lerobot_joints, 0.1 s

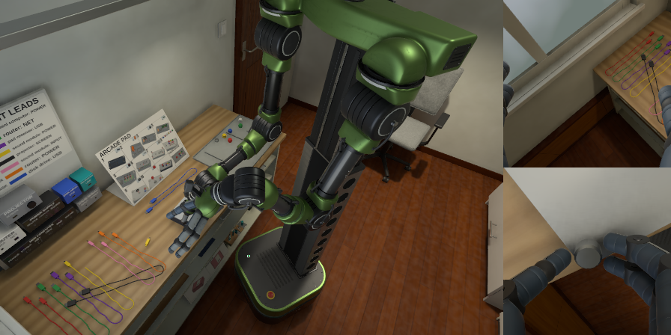R joints -14 -6 82 -8 -36 -168, 460 -136 64, 0 0 -100, -99 -12 0, 28, tips 0 -23 145, 12 22 146, -12 22 146. L joints 0 8 133 34 -98 69, 597 166 522, 85 5 -53, -16 -93 -34, 126, tips 0 75 145, 12 -75 147, -12 -74 146. Torso joints 825. Base. Camera 658 595 1184, -38 -59 -72, -88 48 7
{"right_j1.pos": -14.1, "right_j2.pos": -6.4, "right_j3.pos": 81.8, "right_j4.pos": -8.2, "right_j5.pos": -35.8, "right_j6.pos": -168.0, "right_grip.pos": 22, "right_thumb_x.pos": 0.0, "right_thumb_y.pos": -23.0, "right_thumb_z.pos": 144.9, "right_index_x.pos": 11.5, "right_index_y.pos": 22.4, "right_index_z.pos": 146.1, "right_middle_x.pos": -11.5, "right_middle_y.pos": 21.9, "right_middle_z.pos": 146.4, "left_j1.pos": -0.1, "left_j2.pos": 8.3, "left_j3.pos": 132.8, "left_j4.pos": 34.3, "left_j5.pos": -97.8, "left_j6.pos": 68.8, "left_grip.pos": 100, "left_thumb_x.pos": 0.0, "left_thumb_y.pos": 75.1, "left_thumb_z.pos": 145.3, "left_index_x.pos": 11.5, "left_index_y.pos": -74.5, "left_index_z.pos": 146.6, "left_middle_x.pos": -11.5, "left_middle_y.pos": -74.3, "left_middle_z.pos": 146.1, "t1.pos": 825.1, "forward.pos": 0.0, "left.pos": 0.0, "turn_left.pos": 0.0}

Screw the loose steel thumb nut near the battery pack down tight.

{"right_j1.pos": -14.0, "right_j2.pos": -6.5, "right_j3.pos": 81.8, "right_j4.pos": -7.8, "right_j5.pos": -35.7, "right_j6.pos": -168.4, "right_grip.pos": 22, "right_thumb_x.pos": 0.0, "right_thumb_y.pos": -22.3, "right_thumb_z.pos": 144.9, "right_index_x.pos": 11.5, "right_index_y.pos": 21.9, "right_index_z.pos": 146.0, "right_middle_x.pos": -11.5, "right_middle_y.pos": 21.8, "right_middle_z.pos": 146.4, "left_j1.pos": -0.1, "left_j2.pos": 8.3, "left_j3.pos": 132.8, "left_j4.pos": 34.3, "left_j5.pos": -97.8, "left_j6.pos": 68.8, "left_grip.pos": 100, "left_thumb_x.pos": 0.0, "left_thumb_y.pos": 74.5, "left_thumb_z.pos": 145.2, "left_index_x.pos": 11.5, "left_index_y.pos": -74.4, "left_index_z.pos": 146.7, "left_middle_x.pos": -11.5, "left_middle_y.pos": -74.3, "left_middle_z.pos": 146.2, "t1.pos": 825.1, "forward.pos": 0.0, "left.pos": 0.0, "turn_left.pos": 0.0}
